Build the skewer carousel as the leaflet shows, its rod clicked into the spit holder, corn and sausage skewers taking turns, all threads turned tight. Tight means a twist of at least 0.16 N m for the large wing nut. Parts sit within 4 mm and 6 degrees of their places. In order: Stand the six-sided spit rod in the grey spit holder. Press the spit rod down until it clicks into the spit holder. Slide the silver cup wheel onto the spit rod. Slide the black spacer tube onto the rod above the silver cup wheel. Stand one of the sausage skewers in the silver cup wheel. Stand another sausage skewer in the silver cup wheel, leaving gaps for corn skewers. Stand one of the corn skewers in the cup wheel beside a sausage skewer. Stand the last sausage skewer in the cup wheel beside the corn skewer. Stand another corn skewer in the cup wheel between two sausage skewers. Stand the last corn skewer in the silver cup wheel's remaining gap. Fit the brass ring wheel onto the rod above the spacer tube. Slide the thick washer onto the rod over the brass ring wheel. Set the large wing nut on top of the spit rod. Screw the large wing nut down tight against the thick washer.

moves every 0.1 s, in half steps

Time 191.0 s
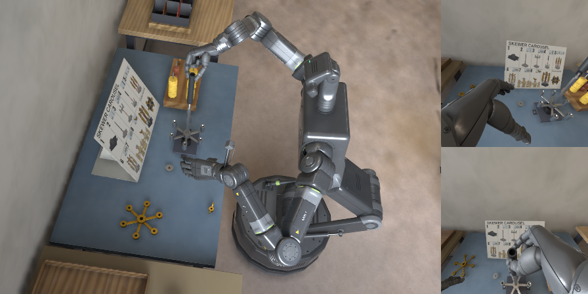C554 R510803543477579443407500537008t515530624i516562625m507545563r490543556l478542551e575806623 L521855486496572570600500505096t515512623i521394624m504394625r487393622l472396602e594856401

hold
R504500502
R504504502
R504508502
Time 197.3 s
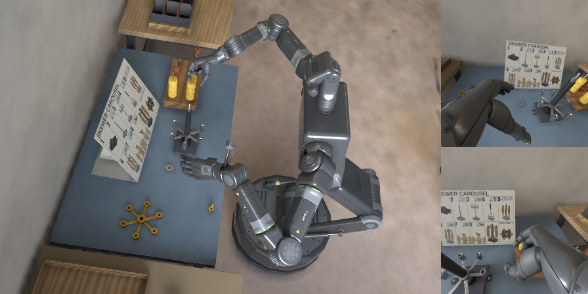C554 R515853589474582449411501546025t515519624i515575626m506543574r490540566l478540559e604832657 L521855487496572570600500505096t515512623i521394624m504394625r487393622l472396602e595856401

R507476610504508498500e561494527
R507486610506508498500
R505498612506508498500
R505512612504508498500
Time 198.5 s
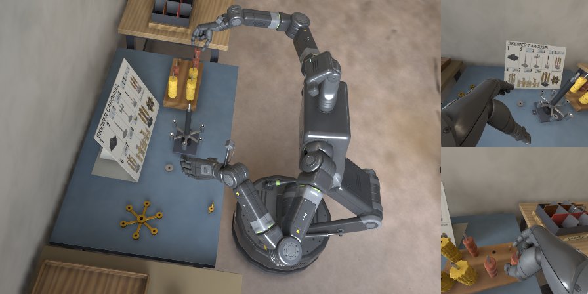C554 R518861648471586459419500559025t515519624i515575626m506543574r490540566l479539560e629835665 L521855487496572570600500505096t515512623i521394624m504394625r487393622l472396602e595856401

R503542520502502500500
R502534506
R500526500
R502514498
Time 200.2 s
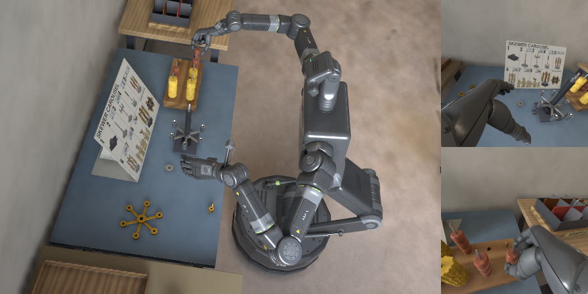C554 R517870651470587460420500560022t515521624i515572626m506543574r490540566l479539560e630837665 L521855487496572570600500505096t515512623i521394624m504394625r487393622l472396602e595856401

Rt500504500i500494500
R502500500t500504500i500494500
Rt500504500i500494500
Rt500504500i500493500
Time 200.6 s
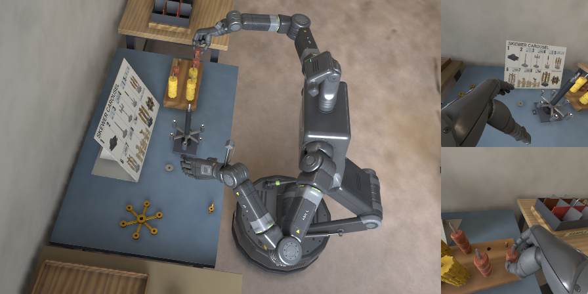C554 R518870651470587460420500560015t516525625i516566626m506543574r490540566l479539560e630837665 L521855487496572570600500505096t515512623i521394624m504394625r487393622l472396602e595856401

Rt500503499i500495498
Rt500507498i501492497m500500498r500500498l500501498
Rt500512497i501489496m500500497r500500497l501500497
hold
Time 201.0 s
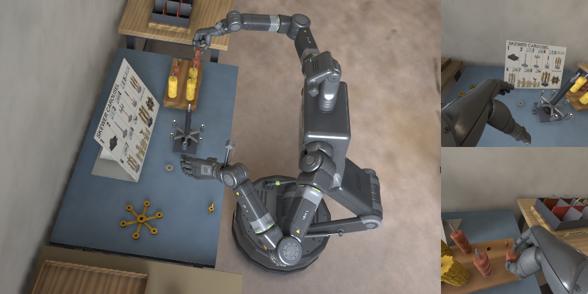C554 R518871652470587460420500560014t515525624i515564625m506544573r490540565l479539559e630837665 L521855487496572570600500505096t515512623i521394624m504394625r487393622l472396602e595856401

R502496498m500500497r500500497l501500497
R502490498t501512497i502489497m500500497r500500497
R502482498m500500497l500500498
R502470498m500500497r500500497l500500498
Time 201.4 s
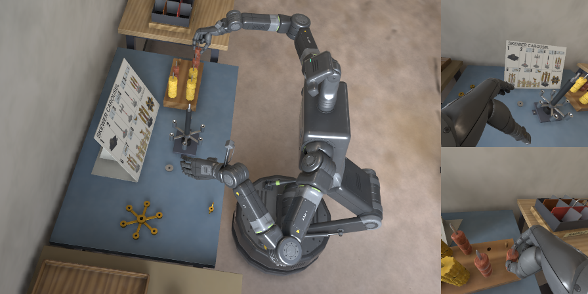C554 R518870651470587460420500560013t515526624i515564625m506544569r490540561l479539555e630836665 L521855487496572570600500505096t515512623i521394624m504394625r487393622l472396602e595856401

R502460498
R502438498m500500497r500501497l500501498e496484500
R502418496
R505408488500496500500m500500497l500501498
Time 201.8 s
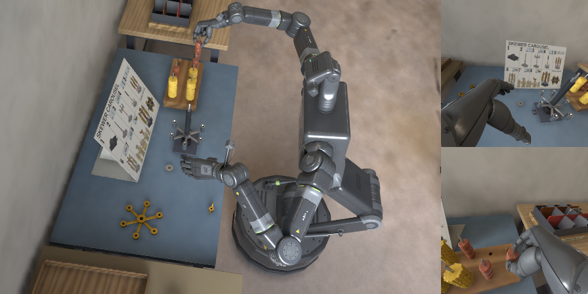C554 R518857651470587460420500559013t515526624i516564625m506544566r490541558l479540553e629834665 L521855487496572570600500505096t515512623i521394624m504394625r487393622l472396602e595856401

R511416473500494500500m500500497r499501498
R520432455500488500500
R525446437500484500500
R532462416500480500500m500501499r500502499l500501499
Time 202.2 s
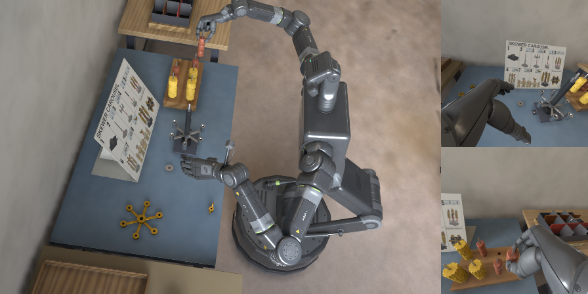C554 R521844642474587458415500552013t515526624i516564625m506544563r490541556l478541552e628832664 L521855487496572570600500505096t515512623i521394624m504394625r487393622l472396602e595856401

R535474400500476500500
R541484390500474500500
R543488386498472500500
R545490384498470500500e492494498
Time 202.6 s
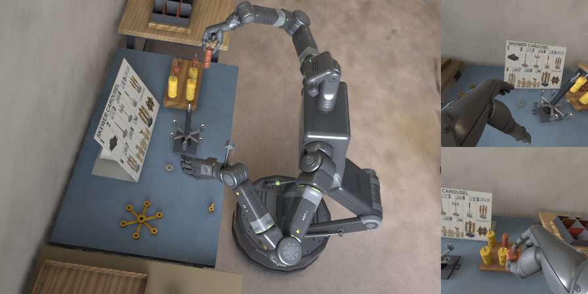C554 R528842623480587454408500539013t515526624i516564625m506545562r490543556l478541551e628831664 L521855487496572570600500505096t515512623i521394624m504394625r487393622l472396602e595856401

R543490386500470500500e486490497
R543490384500470500500e478488495
R539492384500472498500
R531492382498472498500
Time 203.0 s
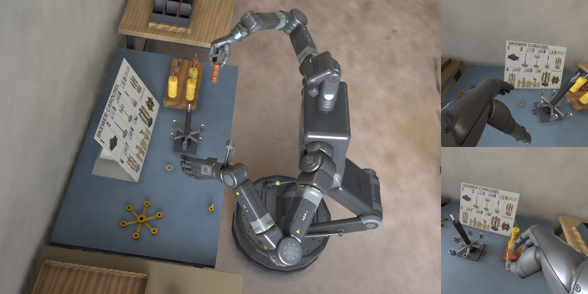C554 R537841597491587451402500518013t515526624i516564625m506545562r490543556l478541551e623829664 L522855487496572570600500505096t515512623i521394624m504394625r487393622l472396602e595856401

R523490383498472500500
R511490381500470500500
R499490382500470500500e414484466
R486488380500472500500e406482456
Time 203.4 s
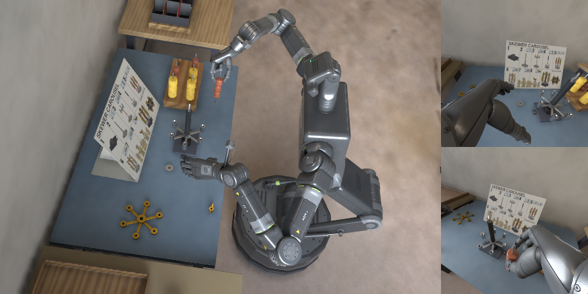C554 R539839577500587450400500501013t515526624i516564625m506545562r490543556l478541551e609827659 L521855487496572570600500505096t515512623i521394624m504394625r487393622l472396602e595856401

R478488379498472500500e401482444
R472490379498472500500e401482435
R470490381498472500500
R470490381500472502500
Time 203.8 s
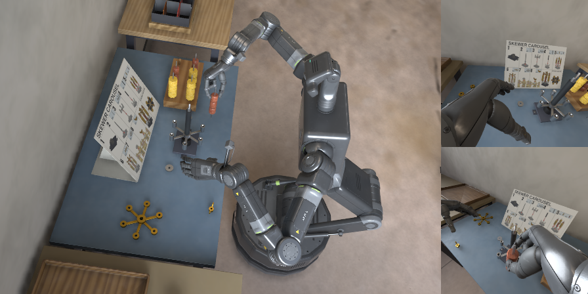C554 R533838550511586451402501479013t515526624i516564625m506545562r490543556l478541551e590824647 L521855487496572570600500505096t515512623i521394624m504394625r487393622l472396602e594856401

R471490383500474502500
R465494394500476502500
R460500410498478500500
R451506432498482500500e453502430
